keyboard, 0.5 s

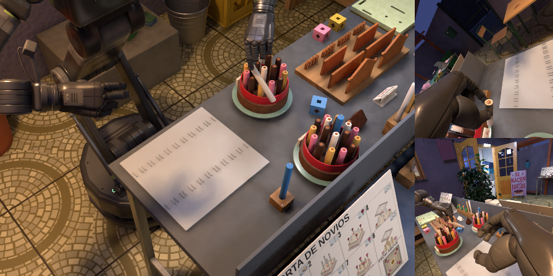R -215 776 748, 47 61 64, 88 -28 -37, 24, tips 15 27 124, 23 66 126, 7 66 125, -10 40 66, -21 39 60. L 125 888 955, 5 97 -25, 28 23 93, 2, tips 15 -35 124, 16 -59 125, 7 -45 63, -10 -43 56, -22 -42 51. Base. Camera 1932, 0 79 62, 100 0 0

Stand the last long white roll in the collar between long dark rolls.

L> d45 r59 w51 i7 q12 j24 x2
